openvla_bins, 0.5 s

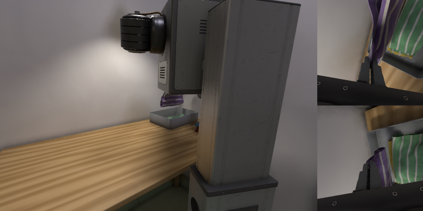R 204 -106 1296, -41 69 59, 53 72 -46, 3. L 47 -80 1153, -41 69 60, 52 72 -46, 4. Base. Camera 391, 2 -98 -21

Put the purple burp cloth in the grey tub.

101 164 163 104 132 107 0 101 164 165 104 131 106 0 128 128 128
